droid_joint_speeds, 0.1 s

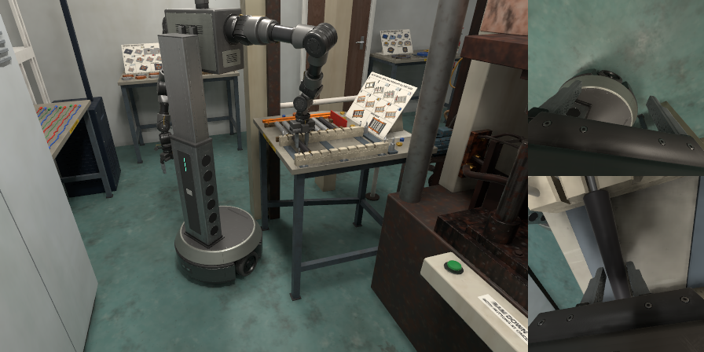R joints 59 93 -129 120 -23 -26 -136, 137 -523 909, 0 1 -100, 82 -57 -1, 36. L joints 1 29 -122 44 15 -18 -146, -20 385 562, 0 0 -100, 98 17 0, 110. Torso joints 926. Base. Camera -1109 -1338 1549, 67 57 -48, 64 -77 -2

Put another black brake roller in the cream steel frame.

[0.01, 0.01, 0.02, -0.01, -0.03, 0.02, 0.01, 0.60, 0.00, 0.00, 0.00, 0.01, 0.00, -0.01, 0.00, 0.00, 0.000, 0.000, 0.000, 0.00]
